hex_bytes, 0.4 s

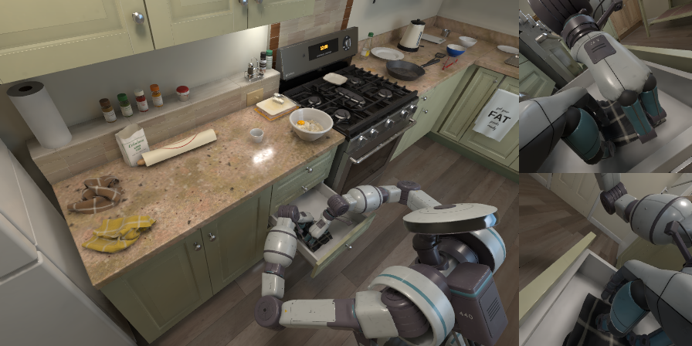R 353 1287 787, -4 100 7, -81 1 -59, 33, tips 21 31 153, 30 84 155, 6 85 154. L 298 1286 853, 1 100 2, -81 3 -58, 34, tips 21 -31 153, 30 -85 154, 6 -85 154. Base. Camera 1796, 3 71 71, 100 -4 0

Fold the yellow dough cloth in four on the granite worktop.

7D47E35D87D8801803B7D8008008008008008008008008008027CD5D27D78077FDB79800800800800800800800800800800800800
